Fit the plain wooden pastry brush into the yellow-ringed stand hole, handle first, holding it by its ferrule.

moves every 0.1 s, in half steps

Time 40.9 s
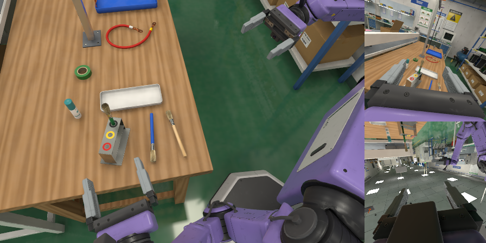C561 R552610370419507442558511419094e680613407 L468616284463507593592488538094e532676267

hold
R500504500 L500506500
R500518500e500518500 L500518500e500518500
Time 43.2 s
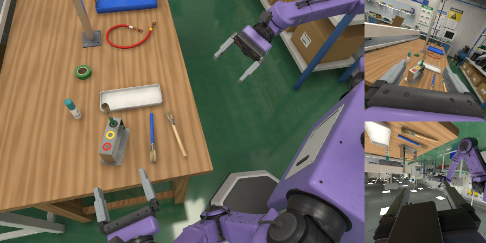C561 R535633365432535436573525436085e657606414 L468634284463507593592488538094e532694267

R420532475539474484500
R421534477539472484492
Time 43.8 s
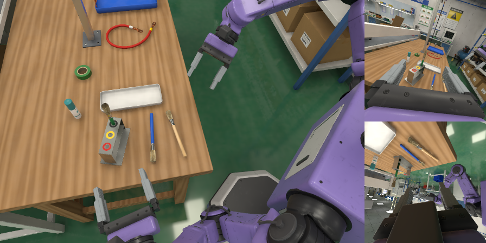C561 R516641359455563437589529466061e624590408 L468634284463507592592488538094e532694267

R434542478532468484500
R438544481531466485492
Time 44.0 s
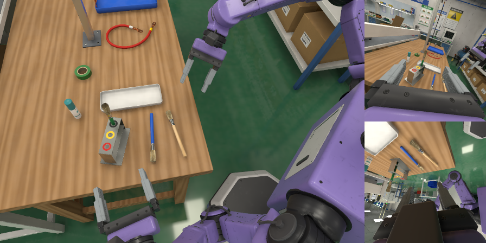C561 R510645358465571439594527477053e614589403 L468634284463507592592488538094e532694267

R442544481530466483500
R445546484530464483494
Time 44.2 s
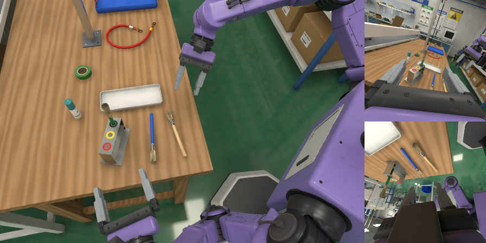C561 R505649356474577442597524489047e604590399 L468634284463507593592488538094e532694267

R452548484527464482500
R458552483527462482496
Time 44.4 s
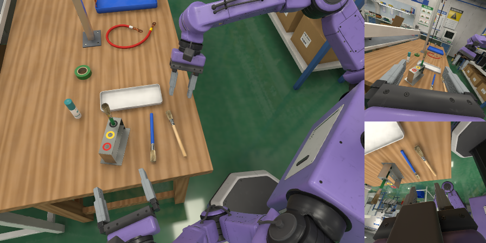C561 R501653355485583446598519501043e595592393 L468634284463507593592488538094e532694267

R465554484525462483500
R473556488524462481500
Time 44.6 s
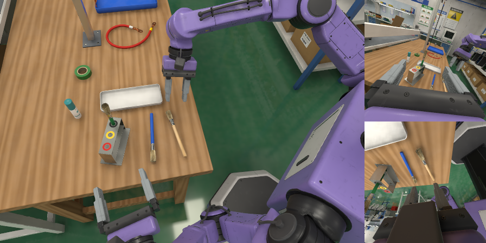C561 R498657354495587451598513513043e586596387 L468634284463507593592488538094e532694267

R480558489523462482500
R487558490520464481500
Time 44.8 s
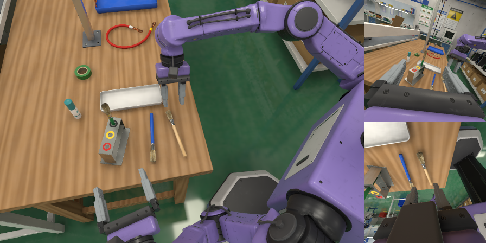C561 R497662353505590456597506525043e579601380 L468634284463507593592488538094e532694267

R492554491513474486500
R497548493509486492500
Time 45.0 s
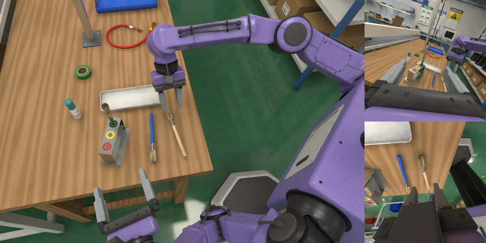C561 R496666352513591460595501532043e574608374 L468634284463507593592488538094e532694267

R500532496
R502518499502498499500
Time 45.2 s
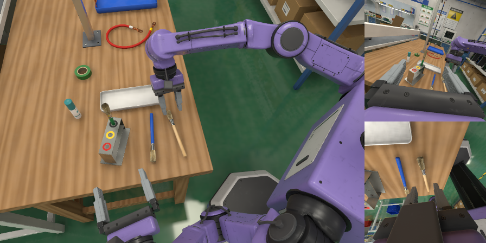C561 R496669352514591462594500533043e572610373 L468634284463507593592488538094e532694267

hold
hold
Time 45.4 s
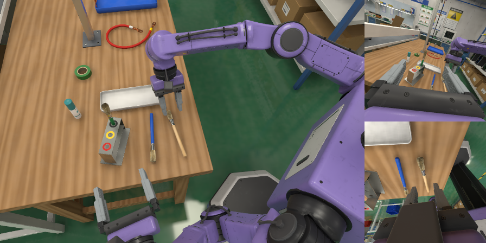C561 R496669352514591462594500534043e572610372 L468634284463507593592488538094e532694267

hold
R500498500
hold
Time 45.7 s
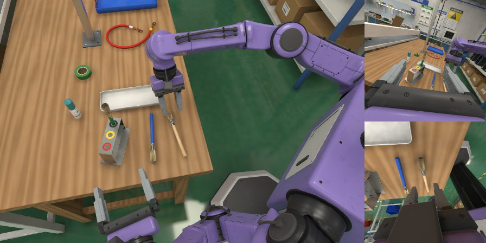C561 R496669352514591462594500534043e572611372 L468634284463507593592488538094e532694267

hold
hold
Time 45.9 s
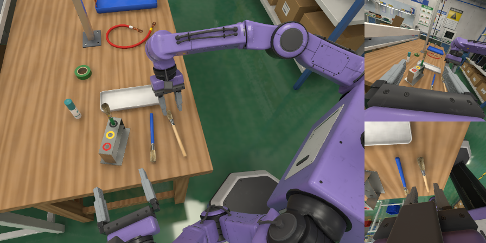C561 R496669352514591462594500534043e572610372 L468634284463507593592488538094e532694267

R502520495
R502540490
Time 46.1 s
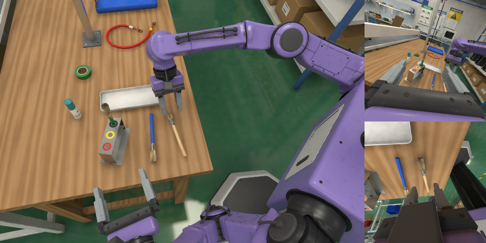C561 R496670351514591462594500534043e572611372 L468634284463507593592488538094e532694267

R505566487
R505576487501500502500
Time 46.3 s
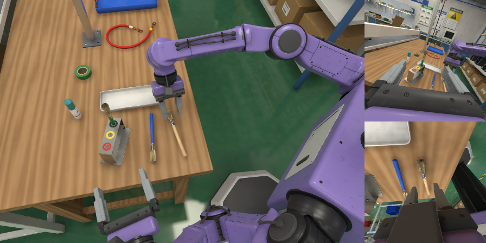C561 R497676350514591462594500534043e572612373 L468634284463507593592488538094e532694267

R505576487
R504564490
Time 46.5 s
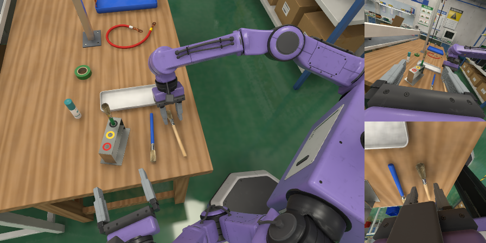C561 R497682349513592462594500534043e572613373 L468634284463507593592488538094e532694267

R503546492e495522504
R502530495
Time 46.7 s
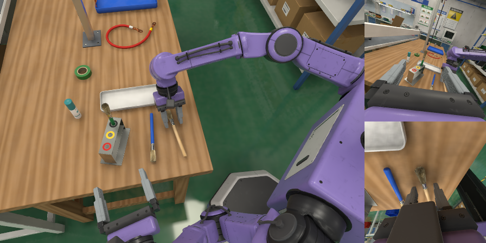C561 R497686348513592462594500534043e571615373 L468634284463507593592488538094e532694267

R501516497
hold
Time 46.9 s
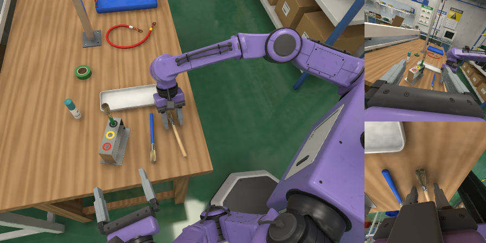C561 R497687348513592462594500534043e571616374 L468634284463507593592488538094e532694267

R500502500
R500500500500500500460
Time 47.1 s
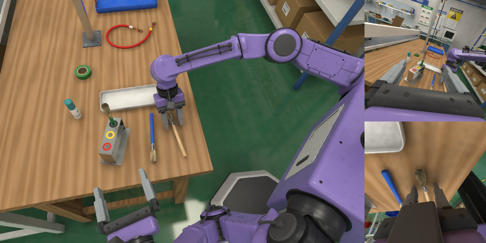C561 R497688348513592462594500534042e571616374 L468634284463507593592488538094e532694267

R500500500500500500460
R500500500500500500472
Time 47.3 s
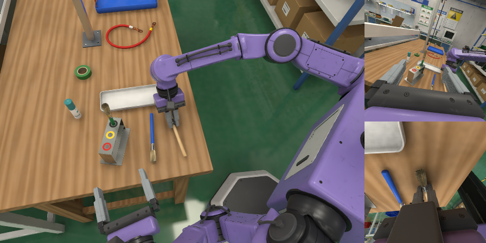C561 R497688348513592462594500534014e571616374 L468634284463507593592488538094e532694267

hold
R500498500
R500486500
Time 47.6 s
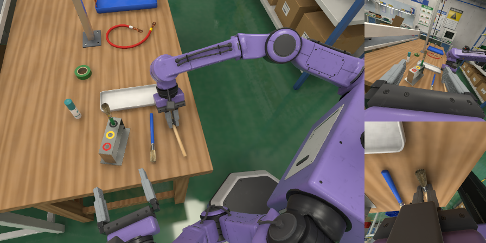C561 R497688348513592462594500534014e571616374 L468634284463507593592488538094e532694267

R500470500
R500446500
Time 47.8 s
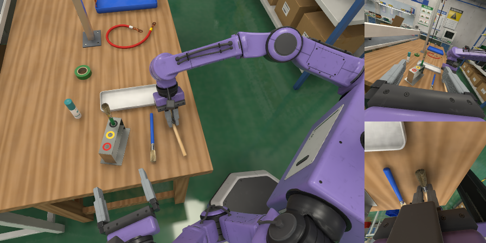C561 R497685348513592462594501534014e572615374 L468634284463507593592488538094e532694267

R502430499
R500432500
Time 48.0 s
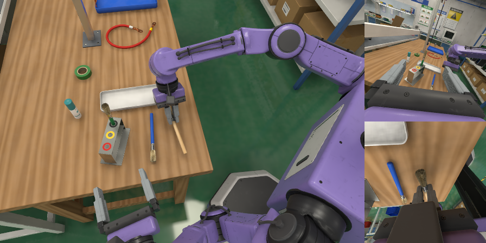C561 R497679348513592462594501533014e572613374 L468634284463507593592488538094e532694267

R502446499
R500470500
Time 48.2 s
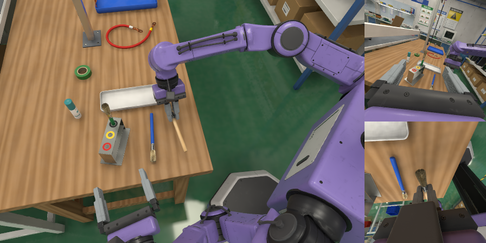C561 R497675348513592462594500534014e573610373 L468634284463507593592488538094e532694267

hold
hold
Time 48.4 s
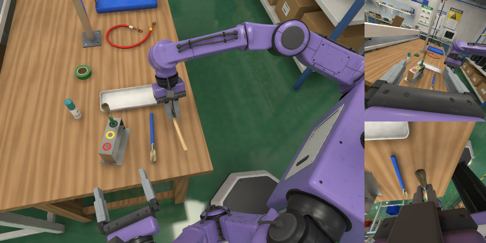C561 R497674348513592462594500534014e573610373 L468634284463507593592488538094e532694267

hold
hold
Re499516513
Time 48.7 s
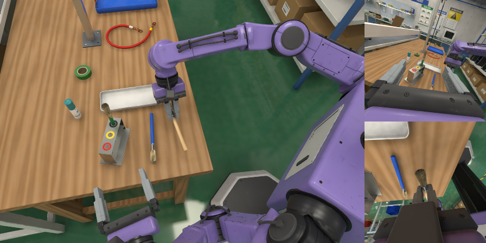C561 R497674348513592462594500534014e573610373 L468634284463507593592488538094e532694267

Re502530525
Re500542530
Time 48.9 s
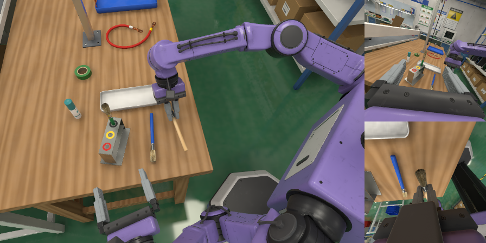C561 R497674348513592462594500534014e573611375 L468634284463507593592488538094e532694267

Re504544529
Re501546523
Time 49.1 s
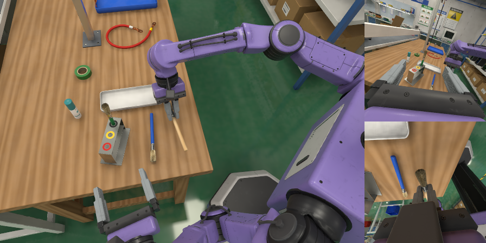C561 R497674348513592462594500534014e573615377 L468634284463507593592488538094e532694267

R500498500e502548519
Re499550513
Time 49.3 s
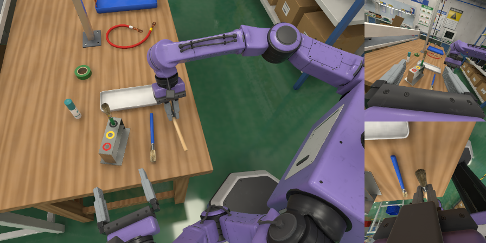C561 R497674348513592462594500534014e573619379 L468634284463507593592488538094e532694267

Re497552508
Re498556505
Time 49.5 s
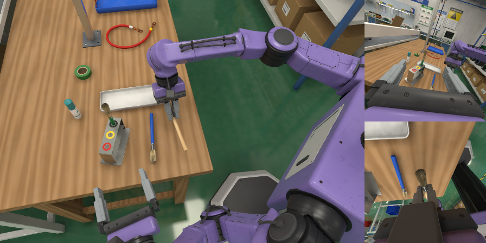C561 R497674348513592462594500534014e573623380 L468634284463507593592488538094e532694267

R500496500e499548503
R497482499501496506500e501526506
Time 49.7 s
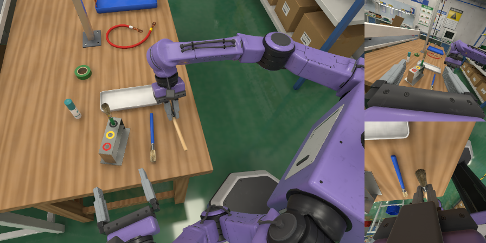C561 R497673348513592462594501533014e573627380 L468634284463507593592488538094e532693267

R493462499504494516500e504502514
R482432494507488527500e510476518
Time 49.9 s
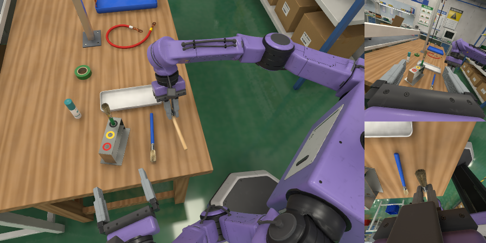C561 R496670348510593463593504536014e573628381 L468634284463507593592488538094e532694267

R475412491511484537500e509466516
R467400488514482542500
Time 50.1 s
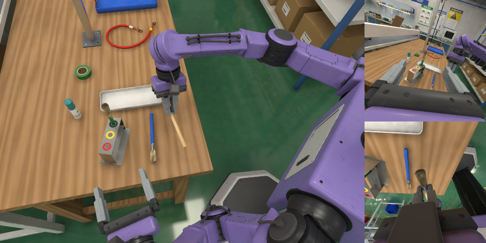C561 R494663347502594467591513540014e574626382 L468634284463507593592488538094e532694267

R461402484514480544500
R456408484516480543500
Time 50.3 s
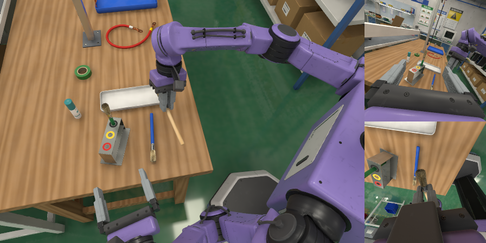C561 R491655346492595471586522546014e575622383 L468634284463507593592488538094e532694267

R451414482518480542500
R448422479521480543500e494468481
